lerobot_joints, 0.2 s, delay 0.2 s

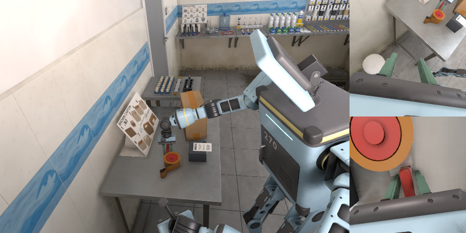R joints 51 45 -39 47 74 -75 87, 491 -497 20, 5 25 -97, 98 -18 1, 34. L joints 90 39 -78 78 112 -60 133, 582 136 299, 15 -68 -72, -97 -23 1, 51. Torso joints 504. Base. Camera 609 596 1044, -14 -82 -56, -98 21 -7
{"right_j1.pos": 51.2, "right_j2.pos": 45.3, "right_j3.pos": -39.1, "right_j4.pos": 47.2, "right_j5.pos": 73.8, "right_j6.pos": -75.4, "right_j7.pos": 87.1, "right_grip.pos": 31, "left_j1.pos": 89.7, "left_j2.pos": 39.4, "left_j3.pos": -78.3, "left_j4.pos": 78.0, "left_j5.pos": 111.6, "left_j6.pos": -60.0, "left_j7.pos": 133.0, "left_grip.pos": 46, "t1.pos": 504.0, "forward.pos": 0.0, "left.pos": 0.0, "turn_left.pos": 0.0}

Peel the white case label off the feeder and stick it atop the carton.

{"right_j1.pos": 50.9, "right_j2.pos": 46.6, "right_j3.pos": -38.4, "right_j4.pos": 49.7, "right_j5.pos": 74.4, "right_j6.pos": -76.8, "right_j7.pos": 88.3, "right_grip.pos": 45, "left_j1.pos": 89.7, "left_j2.pos": 39.5, "left_j3.pos": -78.2, "left_j4.pos": 78.0, "left_j5.pos": 111.6, "left_j6.pos": -60.0, "left_j7.pos": 133.0, "left_grip.pos": 46, "t1.pos": 503.9, "forward.pos": 0.0, "left.pos": -0.1, "turn_left.pos": 0.0}
